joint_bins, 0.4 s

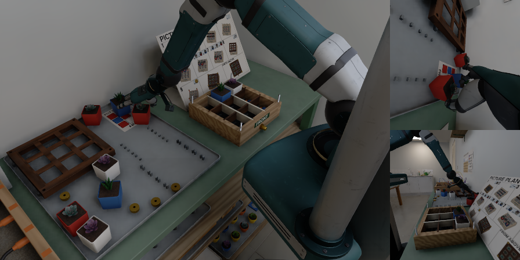R joints -21 54 96 -15 -53, 674 217 81, 47 -33 -82, 48 87 -8, 82, tips 15 29 124, 27 143 97, 4 110 125. Torso joints 701. Base. Camera -211 479 730, 68 -35 -65, -46 -89 -1

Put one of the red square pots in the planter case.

128 136 126 122 129 219 128 128 128 128 128 128 128 128 128 128 128 128 128
